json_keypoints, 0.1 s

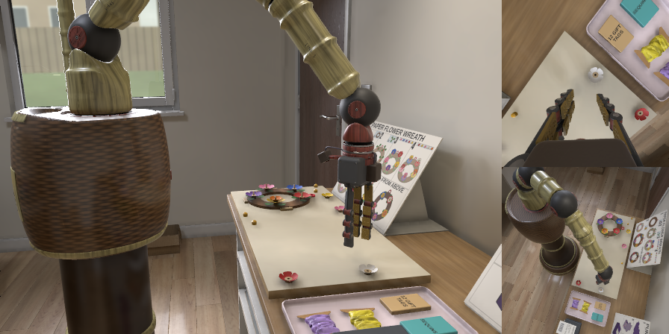R 510 -478 91, 1 1 -100, -88 -48 -1, 49. Base. Camera -34 -1180 445, 38 90 -22, 92 -39 -2
{"arm": {"points": [509.7, -479.0, 211.2, 540.6, -461.8, 91.5, 480.3, -494.3, 90.9]}, "base": [0.0, 0.0, 0.000]}

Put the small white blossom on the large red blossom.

{"arm": {"points": [507.4, -519.8, 200.5, 538.4, -503.8, 80.7, 477.8, -535.7, 80.4]}, "base": [-0.1, -0.2, 0.000]}
